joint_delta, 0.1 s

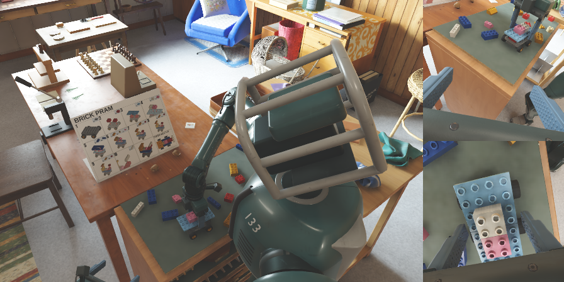R joints 67 72 -110 124 -123 61 29, 289 -295 73, 0 0 -100, -55 83 0, 76. L joints 57 19 -75 55 129 -69 84, 485 -21 149, -30 -84 -45, -94 34 0, 110. Torso joints 460. Base. Camera 169 450 1055, 6 -77 -64, -100 -7 -1

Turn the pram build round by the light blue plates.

R500500500500500500500480
